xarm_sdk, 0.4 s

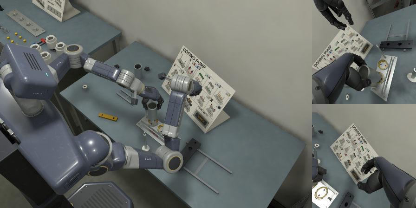R 594 -218 1173, 0 1 -100, 98 18 0, 32, tips 15 23 124, 24 70 125, 6 70 125, -10 40 66, -22 39 59. L 501 -82 1064, 0 0 -100, -77 64 0, 41, tips 15 -19 124, 24 -75 125, 6 -75 125, -10 -43 56, -22 -42 51. Base. Camera -69 -629 2123, 45 41 -79, 67 -74 0
right.set_servo_cartesian([593.6, -218.0, 1173.4, 179.7, -0.3, 100.2])
right.set_gripper_position(283)
right.move_thumb(15.3, 23.2, 124.4)
right.move_index(23.8, 70.0, 125.3)
right.move_middle(6.5, 70.3, 124.8)
right.move_ring(-9.9, 39.8, 65.9)
right.move_little(-21.6, 38.9, 59.2)
left.set_servo_cartesian([501.1, -81.5, 1064.0, 180.0, 0.1, -129.9])
left.set_gripper_position(366)
left.move_thumb(15.0, -18.7, 124.4)
left.move_index(23.8, -74.9, 125.4)
left.move_middle(6.1, -75.2, 125.4)
left.move_ring(-10.2, -43.0, 55.9)
left.move_little(-21.9, -41.9, 50.6)
base.move(0.0, 0.0, 0.0)

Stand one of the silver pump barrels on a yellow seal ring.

right.set_servo_cartesian([593.2, -218.4, 1173.5, 179.7, -0.2, 100.2])
right.set_gripper_position(281)
right.move_thumb(15.3, 22.8, 124.6)
right.move_index(23.8, 70.5, 124.6)
right.move_middle(6.5, 70.6, 124.6)
right.move_ring(-9.9, 39.8, 66.0)
right.move_little(-21.5, 38.9, 59.3)
left.set_servo_cartesian([500.3, -81.5, 1050.4, 180.1, 0.2, -129.8])
left.set_gripper_position(234)
left.move_thumb(18.3, -59.8, 108.7)
left.move_index(21.1, -52.9, 119.4)
left.move_middle(5.9, -54.0, 117.4)
left.move_ring(-10.6, -42.5, 55.5)
left.move_little(-21.6, -41.9, 50.5)
base.move(0.2, 0.2, 0.0)
